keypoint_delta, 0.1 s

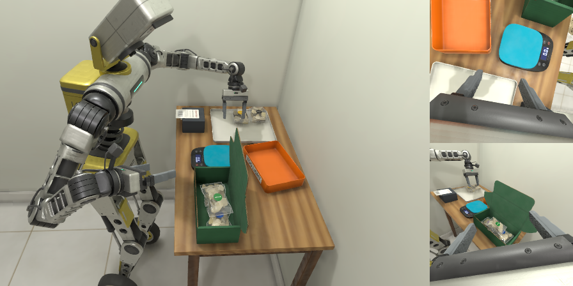R -117 629 636, 72 29 63, 69 -41 -59, 110. L 141 810 1192, 3 91 -41, -99 -1 -10, 75. Base. Camera 971, 4 63 77, 100 -7 0

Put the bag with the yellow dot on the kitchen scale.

R500500500 L520506546497504509498504506 B500500500
